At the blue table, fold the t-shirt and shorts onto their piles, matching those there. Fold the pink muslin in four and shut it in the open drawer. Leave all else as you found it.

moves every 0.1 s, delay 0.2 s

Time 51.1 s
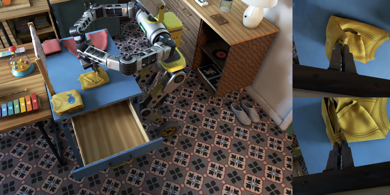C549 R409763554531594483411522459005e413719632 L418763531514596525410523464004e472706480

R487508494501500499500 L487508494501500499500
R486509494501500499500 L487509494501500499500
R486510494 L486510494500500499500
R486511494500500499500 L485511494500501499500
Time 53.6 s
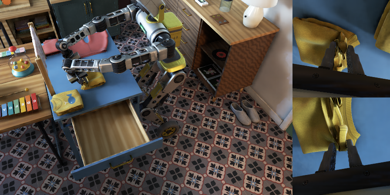C549 R388780545536592485413527459028e420725603 L397780521519595527411528465029e458720500

R491494496498501506500 L491495495497499506500e501490495
R489492497498501508503 L490492495496499507503
R489491496497501509500 L490490494496499508500
R489491497497502509503 L491490494497499508503
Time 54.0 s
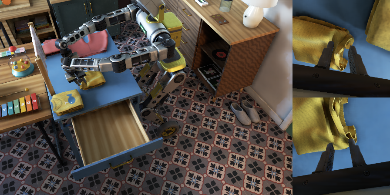C549 R383778543528595483411519459034e419723604 L393778520511597523409519464034e459716498

R494488504498501508500 L496489496497499507500
R499485511499501506504 L503487496498499506503
R502484515500501506500 L506485496498500506500
R502484515500501506503 L506485496498500506504
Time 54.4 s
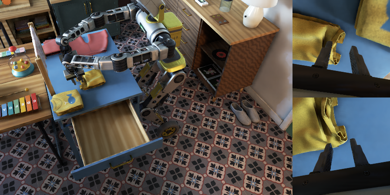C549 R380773544515597479408506460041e415720614 L391774517500598518408507462040e462712492

R503485515500500506500 L506486497498499505500
R502486514500500506500 L506487497498499505500
R502491509 L504492498
hold
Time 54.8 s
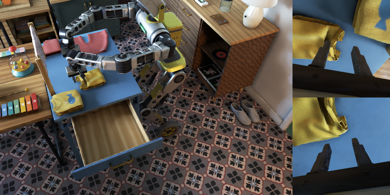C549 R381766551505598479408497461044e413716626 L394767516491598515408497461044e468707485

R499500500500500500500
hold
R500500500 L500500501499499500500
R499499506501500500500 L500500503499493499500
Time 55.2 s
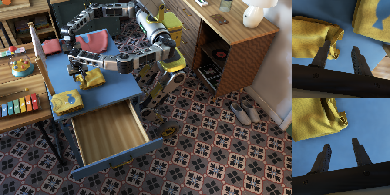C549 R381765552503598479408495462044e413715628 L394766515489598514408496461044e468707484

R497498512502500500500 L501500505500487498500
R496497517503500500500 L502501506500484498500e499493503
R496497520503500500503 L503501507500483498500
R496497522503500501500 L502500509500483498500
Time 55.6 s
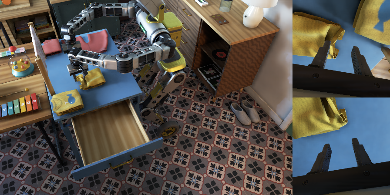C549 R381764555503598481408495461044e413715629 L394766516489599513413497451044e468706485

R497497524503500501500 L502501509500483498500
R498496526503500500500 L503501510500483498500
R498496528503500500500 L503502510500483498500
R500497530503500500500 L503503511500483497500
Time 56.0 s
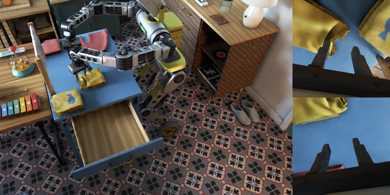C549 R379763566502599486408496461047e413713638 L396766521489599509431499428044e467704487

R502498531503500500500 L503503511500483497500
R503498530502500500500 L502504512500484498500
R505498530503500500500 L502505511500484498500e496495508
R507498529503500500500 L502506511500483498500
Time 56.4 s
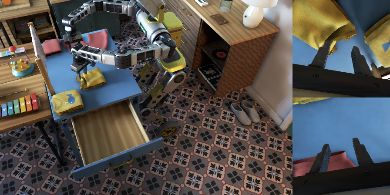C549 R380761579502599490408497461047e414713649 L397768525491599506452501412044e465703489

R508499528503500501503e507496524 L502506510500483498500
R508500526503500501500e507494521 L502508509499483498500
R508500523503500500500e507497519 L501509508499483498500
R509500521503500500500 L500509507500484498500
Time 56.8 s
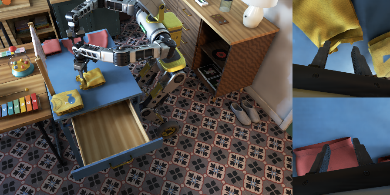C549 R383761592500600494408498461050e417711660 L398770530493600504476502403044e463702493

R509500519503500500500 L500509506501484497500
R508501517503500500500 L500509505500483497500
R506501513503500500500 L500509504500483498500
R504500507 L500509502500483498500
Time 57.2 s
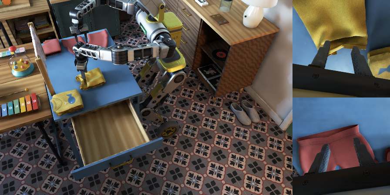C549 R387761601500600498408499461050e420711666 L398774533496600502502502400044e461704497

L500508501500484498500
R500500501 L499507501500484498500
L499506500500484498503
L495507498500490499500
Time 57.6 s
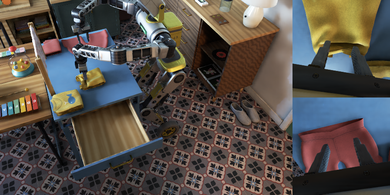C549 R388761604500600500408500461050e421711668 L398778534499600501528501404044e459706499

L491509496
L490509495500500500503
L490508495500501500508e497505508
L491508497
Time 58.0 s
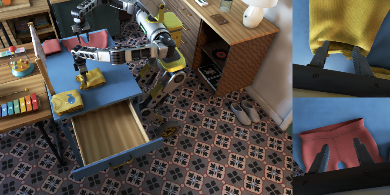C549 R388761604500600500408500461050e421711668 L395782533500600501539501408050e458709502

L492506497499500500505
L492505497
L493505496500500501505
L495506498
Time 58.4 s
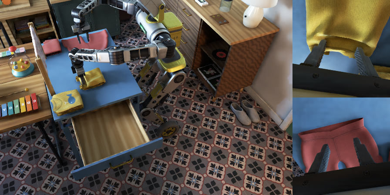C549 R388761604500600500408500461050e421711668 L392785531500600500539500408060e456712506

L497505499500500500505
L499505500
L499505500500500500506
L499503499
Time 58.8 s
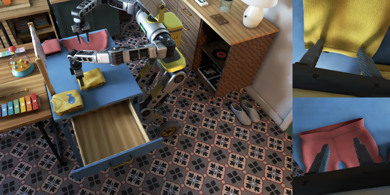C549 R388761604500600500408500461050e421711668 L390787531500600501539500408070e455714507

hold
hold
hold
L500493500
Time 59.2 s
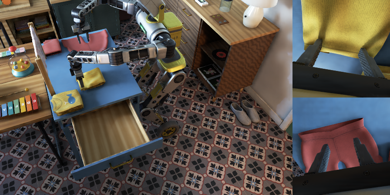C549 R388761604500600500408500461050e421711668 L389788530500600501539501408076e455715507

L500486500500501500500
L501487500498505501500
L501490501495510502500
L502491501494513502500
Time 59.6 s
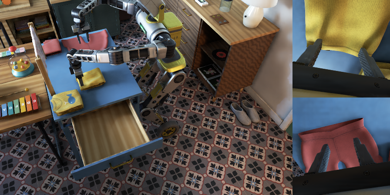C549 R388761604500600500408500461050e421711668 L390784530499600499536500407076e456712506

L503491502495513502500
L504490501495513502500
L505489502495513502500e502485498
L506488503495513502500
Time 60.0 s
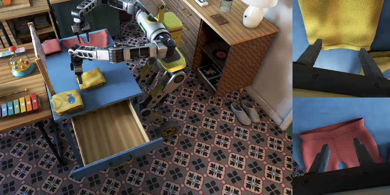C549 R388761604500600500408500461050e421711668 L391780531495600492516493402076e457708505

L508489504495513502500
L510490505494513502500
L511490505494513502500
L512490505495512502500
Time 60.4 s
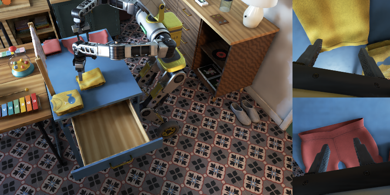C549 R388761604500600500408500461050e421711668 L394775533489598485497484401076e459701503

L513491506495512502497
L514492507495513502500
L514493507495513502500e506485499
L515493507495512501500
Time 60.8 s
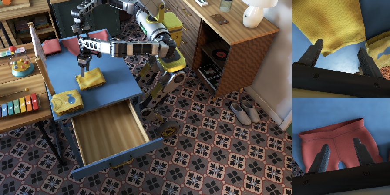C549 R388761604500600500408500461050e421711668 L400771535482596480478476405073e461695501

L516494508494513501500
L516495508494513502500
L516497508495513502500
L516498508495513502500
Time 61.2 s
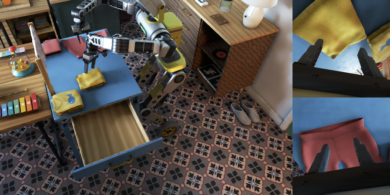C549 R388761604500600500408500461050e421711668 L407768539475594476461467414073e464689501

L516498508495512502500
L516500507495512502500
L516501507495513502500e503490503
L515502507495513502500
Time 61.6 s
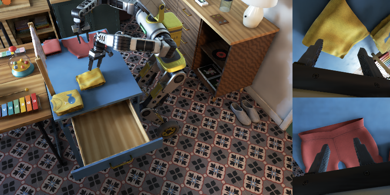C549 R388761604500600500408500461050e421711668 L414767542466591474447459426073e466685500

R500500500 L514504507494513502500
L512506506494512501500
L511507506495512501500
L509509505495513502500
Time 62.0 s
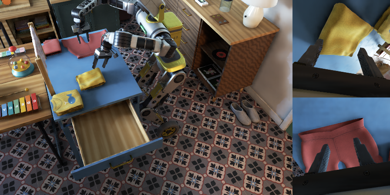C549 R388761604500600500408500461050e421711668 L420769545459587474435452442073e466682502

L507510503495513502500
L504511502495513502500
L501510501495512502500
L500509500496508501500
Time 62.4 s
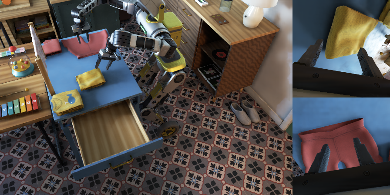C549 R388761604500600500408500461050e421711668 L423773546451584477426446460073e465683504

L499508499498504501500
L499505499
hold
hold
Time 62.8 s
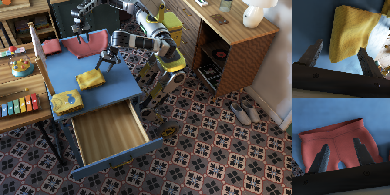C549 R388761604500600500408500461050e421711668 L423776546448582478424443468073e464685505

L498504499
L496508498e498503502
L495509498
L495508498
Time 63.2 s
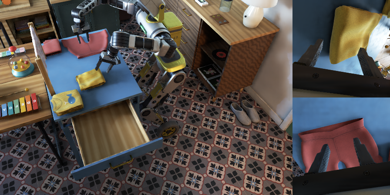C549 R388761604500600500408500461050e421711668 L422778546448582478424443468073e463686505

L496509498
L495509498
L495509498
L496508498500501500491
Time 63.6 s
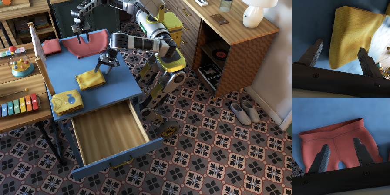C549 R388761604500600500408500461050e421711668 L420782545448582477424443468073e462689505

L496506499
L497504499500500500492
L498503499
L498502498500500500492
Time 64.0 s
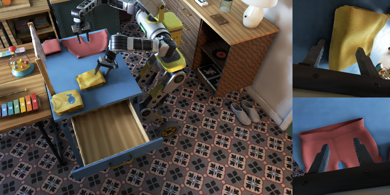C549 R388761604500600500408500461050e421711668 L419785544448582478424443468056e461691505

L497502498
L497502499500500500492
L498503499
L498503499
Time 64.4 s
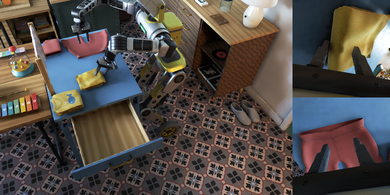C549 R388761604500600500408500461050e421711668 L418786544448582478424443468040e461692505

hold
hold
hold
L499502500500500500492
L498503500500500500490
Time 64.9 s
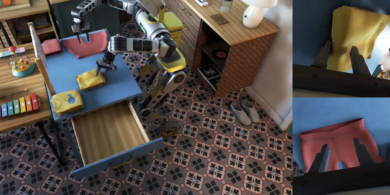C549 R388761604500600500408500461050e421711668 L417787543448582478424443468040e461692505

L497504499500500500492
L497503499500500500490e499506496
L498502499500500500492
L498502499500500500490
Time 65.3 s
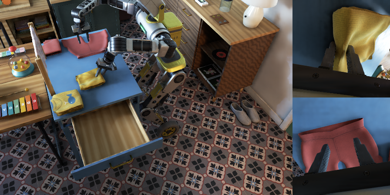C549 R388761604500600500408500461050e421711668 L416788543448582478424443468020e460694504

L497503499500500500492
L497503499500500500495
hold
hold
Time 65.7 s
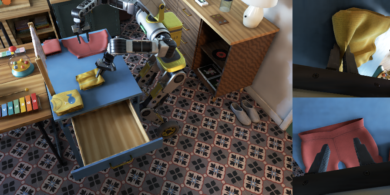C549 R388761604500600500408500461050e421711668 L415789543448582478424443468007e460695504

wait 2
L499497499501500498500
L498492499502500496500
L498488499502500495500
L498485499502500495500
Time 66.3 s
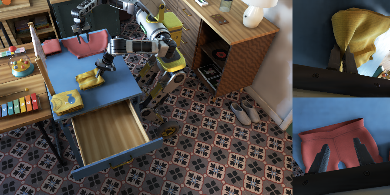C549 R388761604500600500408500461050e421711668 L414788543449583479423445468007e461694503

L497483499502500495500
L496482498502500495500
L495480497502500495500
L495479497502500495500
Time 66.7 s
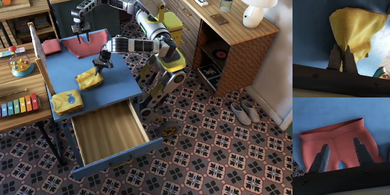C549 R388761604500600500408500461050e421711668 L413781542456588481419452466007e464689500

L494479497502500496500
L494478496502500496500e508490496
L493477496502500495500
L492477496502500495500
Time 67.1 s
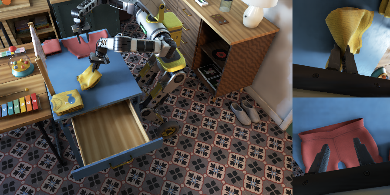C549 R388761604500600500408500461050e421711668 L411772541462591484416459465007e467685497

L492478495502500495500
L491478494502500496500
L491478495502499496500
L491479495502500495500
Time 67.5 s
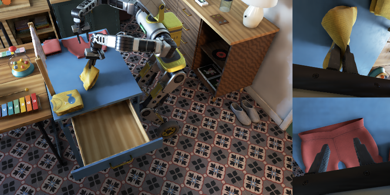C549 R388761604500600500408500461050e421711668 L407762539469594487413466464007e469684495

L491481494502500495500
L491482494502500495500
L491483495502500495500e498499504
L491484496502500496500e498497506
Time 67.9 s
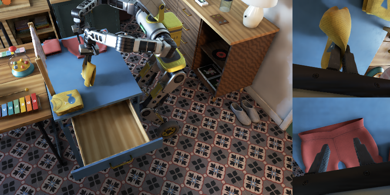C549 R388761604500600500408500461050e421711668 L404753537475596489411473463007e469684495

L492485495502500496500
L493486495502500496500
L494489496502500495500
L494491497501500495500
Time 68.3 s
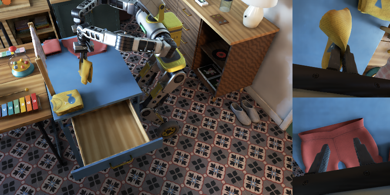C549 R388761604500600500408500461050e421711668 L400745534483598493409481462007e468684497

L496495498
hold
hold
hold
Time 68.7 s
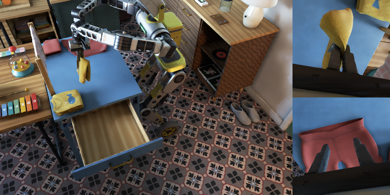C549 R388761604500600500408500461050e421711668 L398742533488599494409486462007e466685500

L500500500501500500500
hold
hold
hold
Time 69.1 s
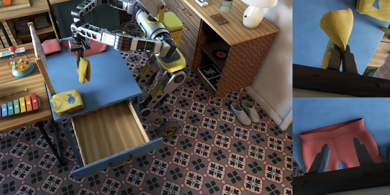C549 R388761604500600500408500461050e421711668 L398742533488599495409487462007e467685499

hold
hold
hold
hold
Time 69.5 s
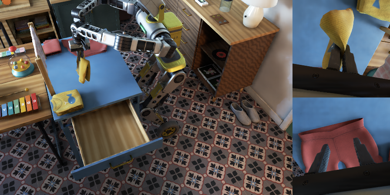C549 R388761604500600500408500461050e421711668 L398742533488599495409487462007e467685499

hold
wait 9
L501499499500496500500
L501497498501493500500
L501497498501492501500
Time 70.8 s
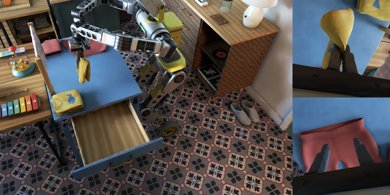C549 R388761604500600500408500461050e421711668 L398742533488599495409487461007e467685499

L500497497501492501500
L500497497501491501500
L501497497501490501500
L501497496501490501500
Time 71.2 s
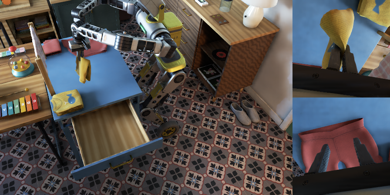C549 R388761604500600500408500461050e421711668 L398741532487599495415486450007e467684498

L501497496501489501500
L501497496501488501500e504494500
L501496496501488502500
L501496495502488502500
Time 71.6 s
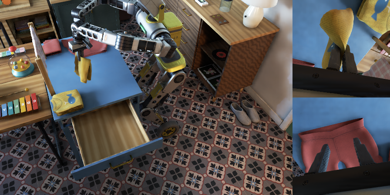C549 R388761604500600500408500461050e421711668 L398740530486599494423486438007e468683498

L501497494502487501500
L501497494502487501500
L501497494502486502500
L501497494502486502500
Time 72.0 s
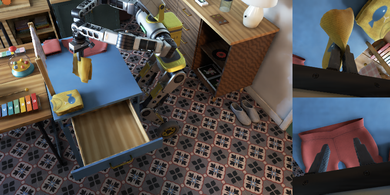C549 R388761604500600500408500461050e421711668 L399738528485599494439486422007e470681497

L500497494502485502500e505494499
L500497493502485502500
L501497493502485502500
L501498492502484502500
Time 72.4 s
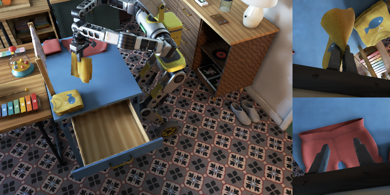C549 R388761604500600500408500461050e421711668 L399737525483598493458487410007e472679496

L500497492503484502500
L500497492503484503500
L500497492503483503500
L501498491503483502500e505495499
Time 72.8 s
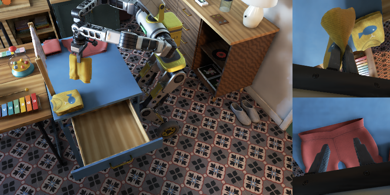C549 R388761604500600500408500461050e421711668 L399736522482598493481489402007e474678494

L500498491503483502500
L500498491503483503500
L499498491503483503500
L499498491503483503500
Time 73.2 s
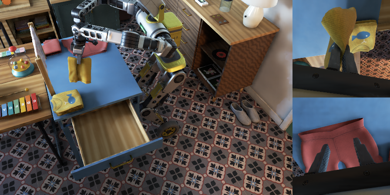C549 R388761604500600500408500461050e421711668 L399735518480598492508494400006e476676493

L499498490503483503500
L499499490503483502500
L499499490503482502500e503496500
L499499491503482503500e504495500
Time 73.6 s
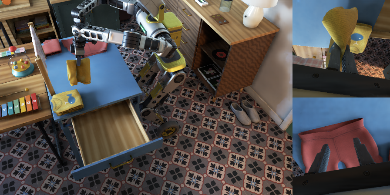C549 R388761604500600500408500461050e421711668 L399734514478597491533499406006e478676491

L498498491504483503500e504497499
L498499491504483503500
L498500490504483503500
L498499491504483503500e501506493
